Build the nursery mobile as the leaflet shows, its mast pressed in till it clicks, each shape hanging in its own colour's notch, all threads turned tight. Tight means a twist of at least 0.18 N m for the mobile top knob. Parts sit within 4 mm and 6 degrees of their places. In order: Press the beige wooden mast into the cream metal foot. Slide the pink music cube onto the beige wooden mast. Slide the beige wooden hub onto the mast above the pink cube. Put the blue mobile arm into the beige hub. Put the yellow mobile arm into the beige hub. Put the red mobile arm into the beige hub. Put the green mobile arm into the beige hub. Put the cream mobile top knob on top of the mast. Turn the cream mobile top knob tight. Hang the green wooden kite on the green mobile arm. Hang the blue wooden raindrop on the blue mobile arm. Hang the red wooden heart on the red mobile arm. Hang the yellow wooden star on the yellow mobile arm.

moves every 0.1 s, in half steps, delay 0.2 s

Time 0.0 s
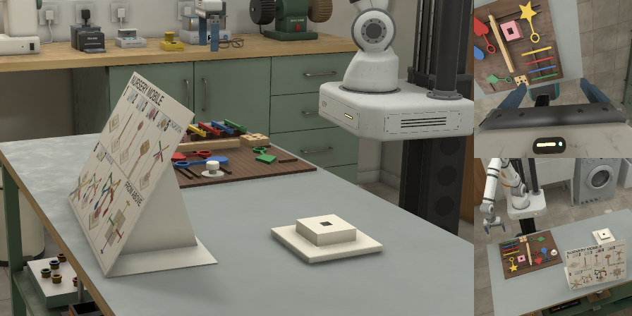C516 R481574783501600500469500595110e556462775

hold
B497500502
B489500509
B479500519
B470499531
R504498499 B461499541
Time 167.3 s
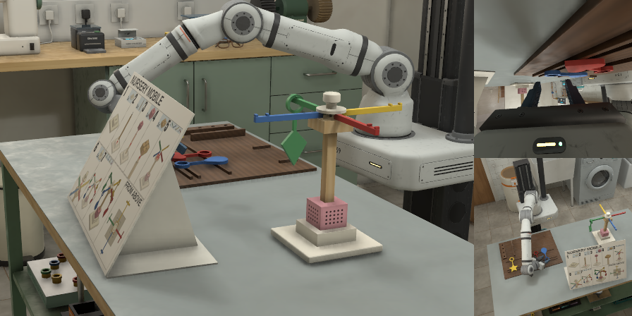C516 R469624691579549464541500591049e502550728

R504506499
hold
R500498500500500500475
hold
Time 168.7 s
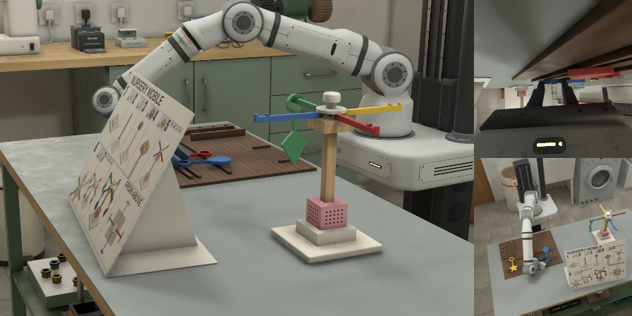C516 R472625689579550464541500591033e503547727

R536432436483496529500
R539438425483496531500
R537446414483498531500
R536450410483498531500
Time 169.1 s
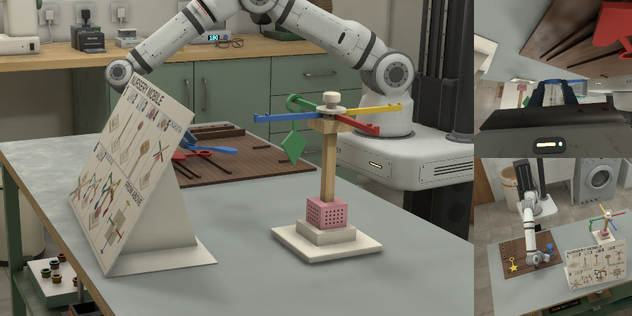C516 R478612677569560460538518591033e514527723

R531454406481498531500
R528456402481498531500
R526460399481498531500
R524460399481500531500
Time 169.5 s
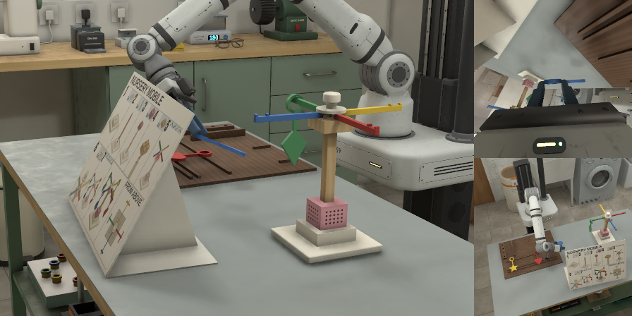C516 R484603659556568453531535588033e524516718

R520462398481500531500
R518464398481500531500
R515466395481500531500
R513466394481500531500
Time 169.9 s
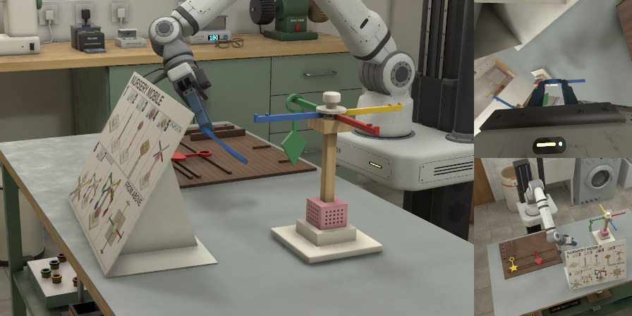C516 R489594634538573443518555582033e537507711

R513468394481500531500
R511470392481502531500
R511470392481504531500
R511470392483504529500
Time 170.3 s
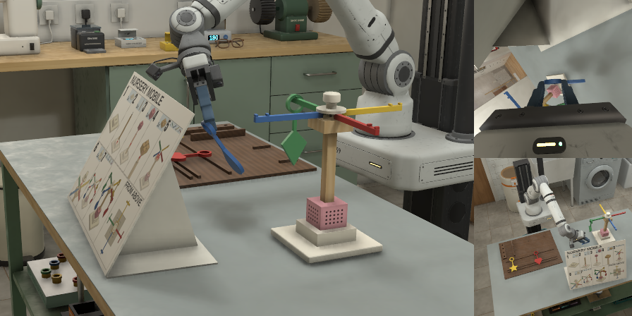C516 R492587611521571433504568573033e544505704

R515472393483504529500
R518472391483504529500
R525472395483504529500
R532472399483506529500
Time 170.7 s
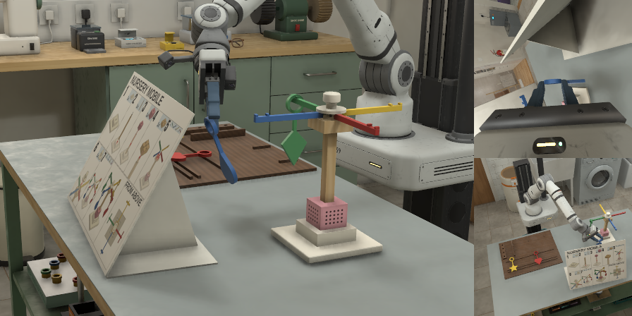C516 R495582591507566426492575566033e549506698

R542474409486508528500
R548476420487508524500
R543482444490504516500
R530488468495502511500
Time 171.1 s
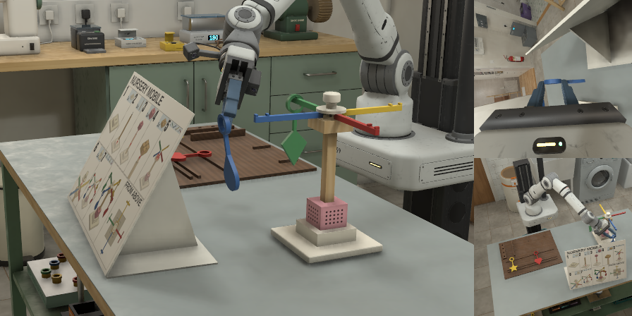C516 R504576568488557418478579558033e557508689

R515492487497502505500
hold
hold
hold
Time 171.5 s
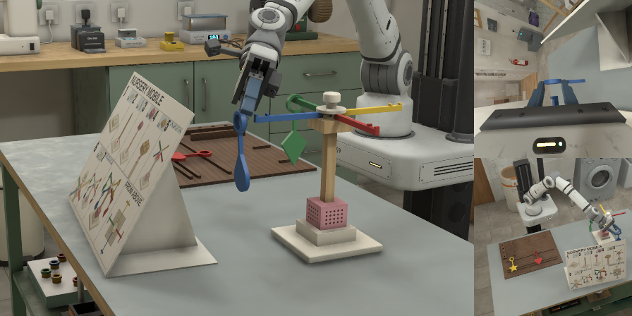C516 R508574563484554417474579556033e560508687

R502500502504500501500
R505500505509500504500
R512498509515500507500
R518496512516502510500
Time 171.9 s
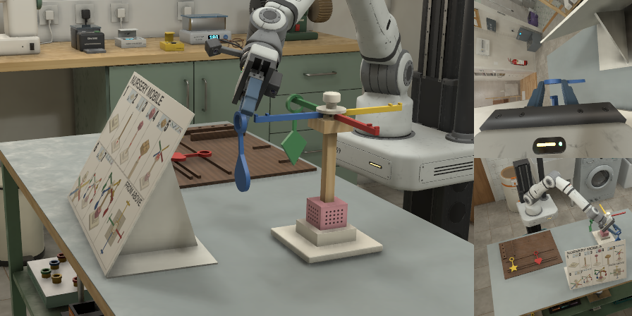C516 R508574564484555418474578557033e560508687

R527496516511502506500
R533500517505500503500
R531500517
R526500514
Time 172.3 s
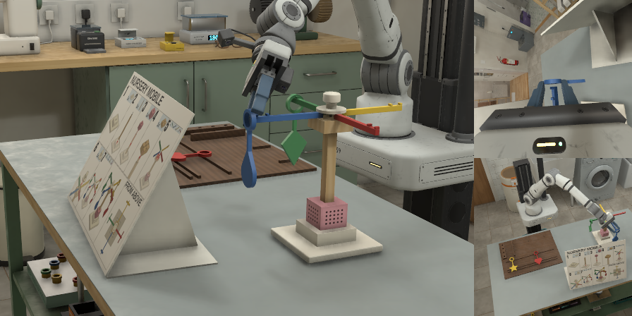C516 R513574567480562424470570565033e565504689

R515502507
R505508503
R500510500
R500510500
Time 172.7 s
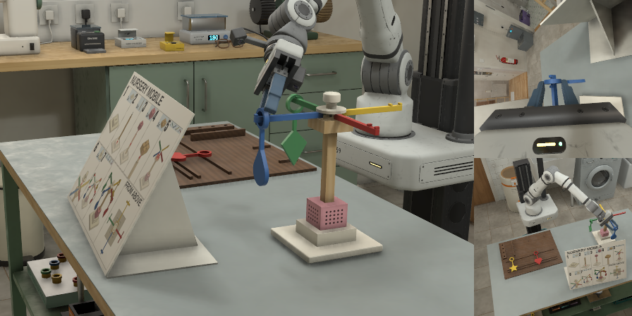C516 R517574569480562424470570565033e567502691

R500508500
R500508500
hold
hold
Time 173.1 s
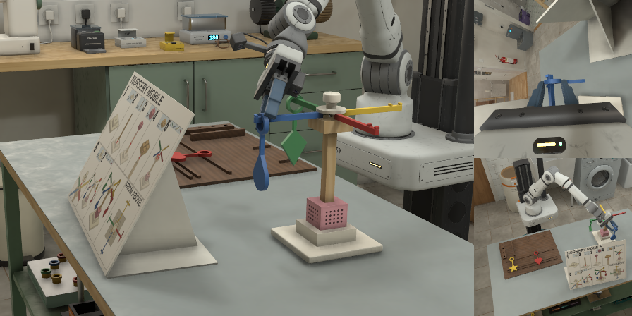C516 R517577569481562424470570565033e567503690

hold
R500500500500500500515
hold
hold
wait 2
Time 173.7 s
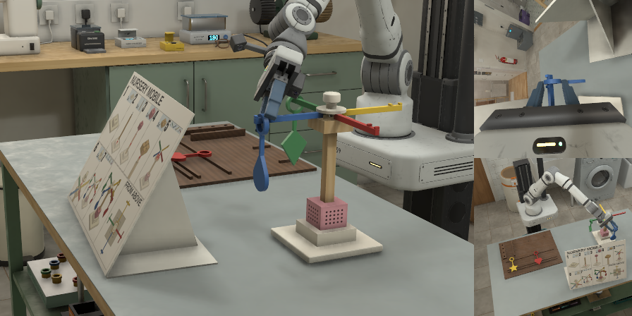C516 R517577569481562424470570565045e567503690

hold
hold
hold
hold
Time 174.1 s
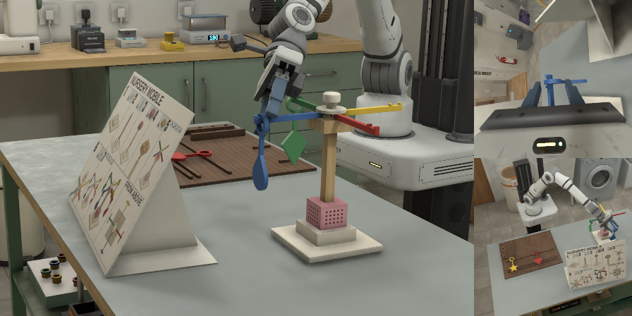C516 R517577569481562424470570565048e567503690

R503490513
R506478530
R504468556
R499466580
R491478598
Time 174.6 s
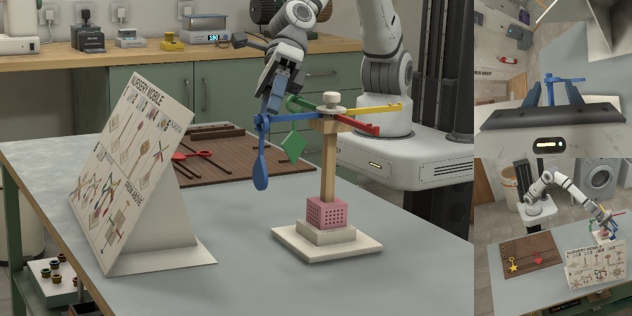C516 R518574573480562424470570565048e569499695

R480492608502500500500
R474508609503500503500
R472516609503498503500
R472524609503498503500
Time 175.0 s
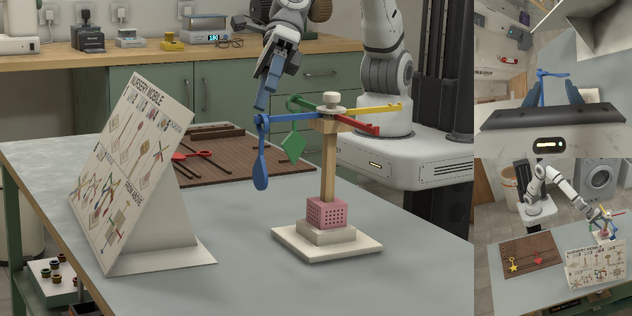C516 R516570591480562424470570565048e571492707

R472528609503498505500
R473534605503496507500
R473538603505496507500
R473542603506496510500
